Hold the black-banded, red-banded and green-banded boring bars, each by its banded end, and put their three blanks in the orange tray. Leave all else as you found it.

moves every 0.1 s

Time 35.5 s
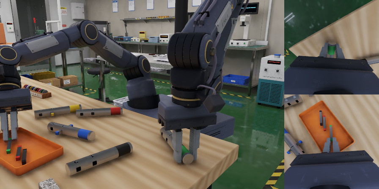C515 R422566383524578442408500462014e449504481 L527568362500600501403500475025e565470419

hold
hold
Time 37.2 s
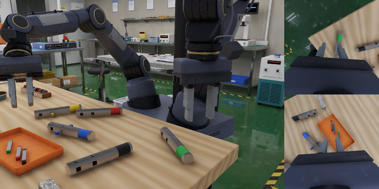C515 R430545388524578442408500462026e456490489 L535547368500600500403500475040e575467432

hold
hold
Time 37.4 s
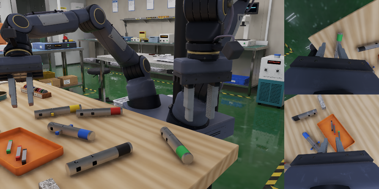C515 R430545388524578442408500462026e456490489 L535547368500600500403500475040e575467432

hold
hold
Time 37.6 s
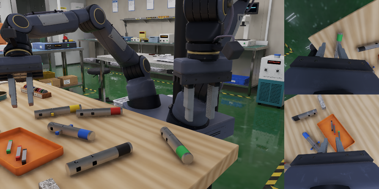C515 R430545388524578442408500462026e456490489 L535547368500600500403500475040e575467432

hold
hold
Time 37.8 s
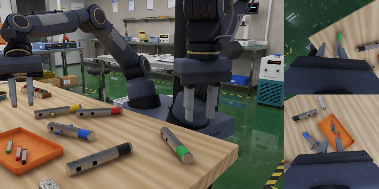C515 R430545388524578442408500462026e456490489 L535547368500600500403500475040e575467432

done
